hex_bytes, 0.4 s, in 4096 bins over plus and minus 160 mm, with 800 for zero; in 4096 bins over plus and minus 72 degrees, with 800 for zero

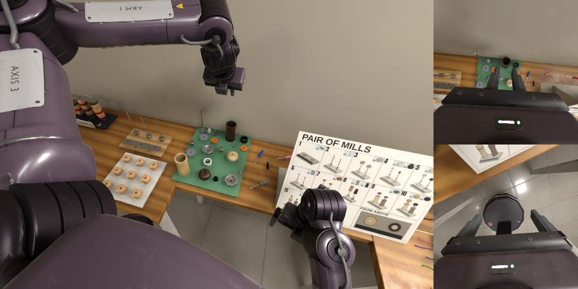R 222 587 155, 0 100 0, 84 0 -55, 110. L 36 353 537, 15 83 54, 96 0 -27, 26. Base. Head 33 49. Camera 677, 0 76 65, 100 0 0

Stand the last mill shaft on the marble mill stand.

80080080080080080000080662CA327D67FD83AC48800800800800800
